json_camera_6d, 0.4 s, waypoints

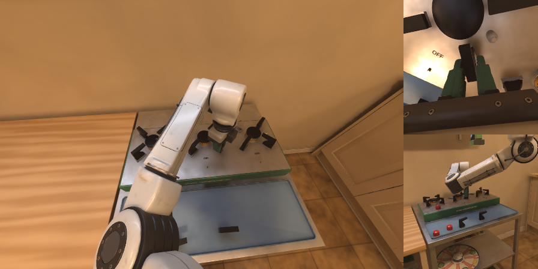R 67 43 512, 0 59 81, 63 -63 45, 22. Base. Head 10 54. Camera 1328, 0 -59 -81
{"arm": {"position": [0.067, 0.043, 0.512], "rotation": [-0.773, -0.512, 0.376, 0.635, -0.625, 0.454], "gripper": 0.022}, "base": [0.000, 0.000, 0.000], "head": [0.175, 0.941]}

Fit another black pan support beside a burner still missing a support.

{"arm": {"position": [0.067, 0.033, 0.482], "rotation": [-0.773, -0.512, 0.376, 0.635, -0.626, 0.453], "gripper": 0.022}, "base": [0.000, 0.000, 0.000], "head": [0.175, 0.941]}
